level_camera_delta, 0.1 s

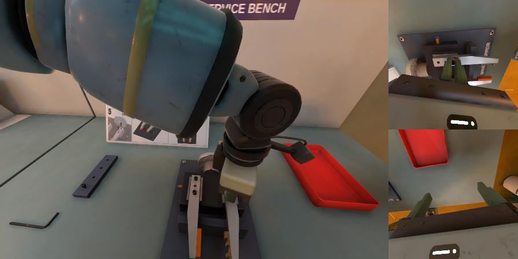R 458 186 116, 0 100 0, 100 0 0, 110. L 81 281 163, 0 100 0, -38 0 -93, 9. Base. Head 0 35. Camera 373, 0 57 82, 100 0 0

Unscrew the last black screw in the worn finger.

R500500500 L501500500500493500492 B500500500
